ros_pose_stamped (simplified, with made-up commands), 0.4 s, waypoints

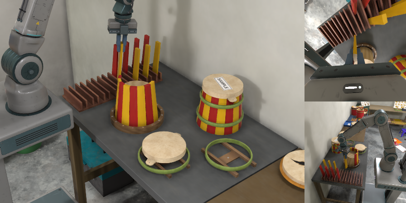R 494 20 235, -11 0 -99, 90 -43 -10, 10. Camera -479 -1368 1071, 53 65 -54, 78 -63 1
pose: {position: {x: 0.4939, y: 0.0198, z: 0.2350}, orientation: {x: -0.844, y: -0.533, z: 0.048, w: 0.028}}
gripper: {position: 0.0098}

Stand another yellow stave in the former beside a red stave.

pose: {position: {x: 0.4244, y: -0.0359, z: 0.2230}, orientation: {x: -0.965, y: -0.256, z: 0.041, w: 0.044}}
gripper: {position: 0.0000}
